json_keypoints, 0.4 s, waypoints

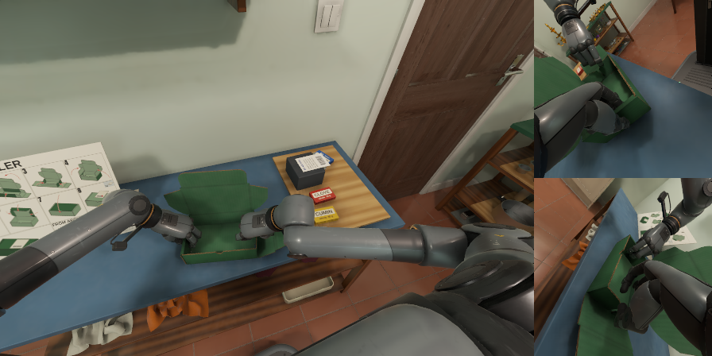R 444 -116 841, 30 -10 -95, 37 93 2, 9, tips 16 27 107, 25 62 109, 6 44 67, -13 42 59. L 511 89 817, 7 3 -100, 30 95 5, 3, tips 16 -45 123, 25 -65 124, 6 -65 123, -14 -43 56. Base. Camera 122 -29 1448, 64 -25 -73, -37 -93 0
{"right": {"points": [408.1, -104.2, 954.9, 438.3, -129.3, 840.6, 449.0, -102.3, 841.2], "thumb": [16.3, 27.3, 107.5], "index": [25.3, 61.6, 108.8], "middle": [5.6, 44.0, 66.8], "ring": [-13.4, 41.7, 59.1]}, "left": {"points": [502.7, 85.3, 937.0, 514.6, 100.1, 817.9, 507.7, 78.0, 816.7], "thumb": [16.4, -45.3, 123.2], "index": [25.2, -65.2, 123.6], "middle": [5.6, -64.9, 123.1], "ring": [-13.6, -43.3, 55.7]}, "base": [0.0, 0.0, 0.000]}

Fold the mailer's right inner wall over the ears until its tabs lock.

{"right": {"points": [414.3, -182.1, 998.2, 422.5, -189.5, 876.4, 442.3, -148.1, 884.2], "thumb": [16.8, 16.3, 107.3], "index": [26.3, 75.6, 108.8], "middle": [5.6, 43.7, 73.7], "ring": [-13.3, 40.2, 66.1]}, "left": {"points": [504.8, 84.9, 929.9, 514.3, 99.2, 810.7, 508.2, 79.5, 809.6], "thumb": [22.2, -79.2, 103.7], "index": [24.2, -51.1, 118.9], "middle": [5.6, -52.8, 118.3], "ring": [-13.6, -42.8, 56.4]}}
